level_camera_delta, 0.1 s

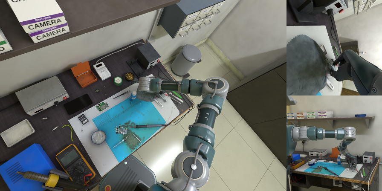R 305 826 371, 43 84 -32, 61 -1 79, 3, tips 15 35 124, 16 61 126, 6 44 69, -10 40 60, -21 40 54. Camera 848, 21 90 39, 97 -23 0

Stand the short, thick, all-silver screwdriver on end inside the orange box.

R500482499500500500497t501511496i502487495m500500497r500501497l500500498
